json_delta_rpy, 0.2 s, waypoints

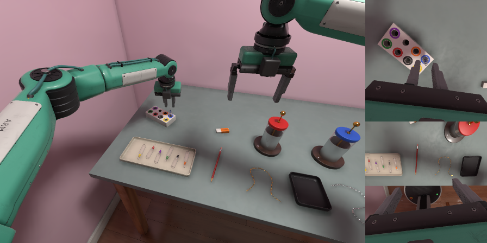R 542 -147 326, 0 0 -100, 0 -100 0, 110. L 798 125 102, 19 -1 -98, 0 -100 1, 25. Camera 140 7 574, 75 7 -66, 9 -100 0

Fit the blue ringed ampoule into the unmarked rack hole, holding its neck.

{"right": {"position": {"x": 0.5, "y": -0.3, "z": 0.1}}, "left": {"position": {"x": 1.3, "y": -0.4, "z": -20.2}, "grip": 0.18}}
